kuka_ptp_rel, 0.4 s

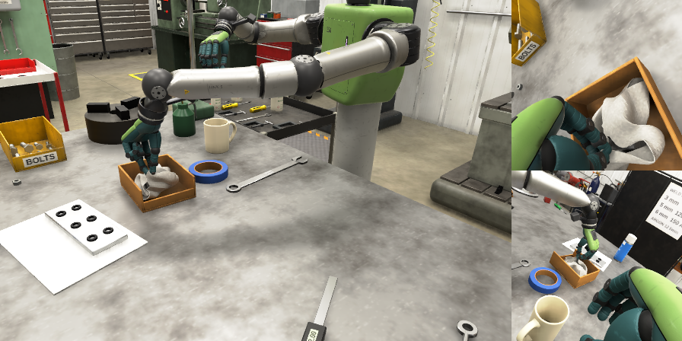R joints 71 63 -60 124 85 -49 20, 477 -119 1136, 8 37 -93, 70 64 32, 25, tips 15 27 124, 21 66 125, 4 67 126, -13 67 121, -28 70 110. L joints 82 19 -73 30 88 -70 -56, 750 244 974, -1 29 -96, -49 83 25, 0, tips 16 -43 123, 23 -50 125, 7 -52 125, -10 -42 59, -22 -41 53. Camera 799 1168 1398, -30 -85 -43, -94 33 1

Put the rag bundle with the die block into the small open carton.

R: PTP_REL {A1 -0.04, A2 0.06, A3 0.02, A4 -0.02, A5 0.08, A6 0.04, A7 -0.10}
L: PTP_REL {A1 1.41, A2 -10.05, A3 -1.55, A4 -15.26, A5 -2.53, A6 1.56, A7 -2.48}
L: SET_thumb({thumb_x 1.3, thumb_y -3.7, thumb_z -3.5})
L: SET_index({index_x -0.5, index_y 2.0, index_z -1.1})
L: SET_middle({middle_x 0.2, middle_y 2.8, middle_z -1.8})
L: SET_ring({ring_x 0.2, ring_y -0.2, ring_z -1.1})
